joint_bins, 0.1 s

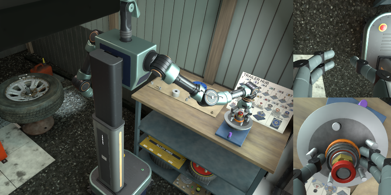R joints 30 50 53 41 -94 -146, 471 -643 966, -1 1 -100, -49 87 1, 62, tips 0 -39 145, 12 40 147, -12 40 147. L joints -32 8 72 0 -41 89, 104 330 594, -2 12 -99, -8 -99 -12, 30, tips 0 24 145, 12 -23 147, -12 -23 147. Torso joints 821. Base. Camera -883 -828 2028, 64 45 -62, 61 -79 6

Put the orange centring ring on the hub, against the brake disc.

128 128 128 128 128 128 136 128 127 128 128 128 128 128 128 128 128 128 128 128 128 128 60 128 128 128 128 128 128 128 128 128 128 128 128 128
